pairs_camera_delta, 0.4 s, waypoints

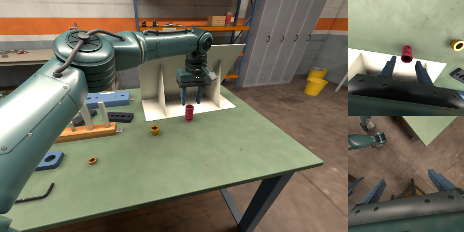R 442 32 222, 0 84 54, 34 -51 79, 110. L 64 -57 560, -4 76 65, -98 12 -19, 49. Base. Head 14 33. Camera 346, 0 -84 -55

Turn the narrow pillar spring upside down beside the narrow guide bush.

R: position x=+0 y=+0 z=+0 | L: position x=-2 y=+26 z=+14 rotation rx=+0.1 ry=+0.2 rz=+0.1 | base forward=+0 left=+0 turn_left=+0.0
